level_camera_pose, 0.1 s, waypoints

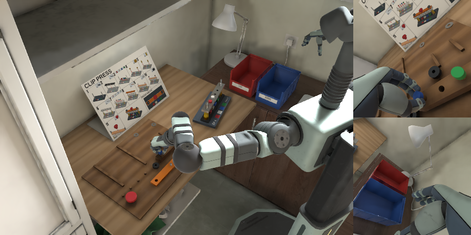R 629 773 1285, 0 100 0, -48 0 88, 81, tips 13 -10 103, 18 89 104, 3 90 105, -11 90 102. L -75 1035 882, 0 100 0, 94 0 -34, 11, tips 13 -27 105, 20 -51 105, 5 -51 106, -8 -34 49. Base. Camera 1091, 0 69 73, 100 0 0
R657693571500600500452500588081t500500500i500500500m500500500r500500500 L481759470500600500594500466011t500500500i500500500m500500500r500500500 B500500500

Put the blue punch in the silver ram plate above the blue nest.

L482752471500600500594500467000t501490497i499504499m501505498r500499498
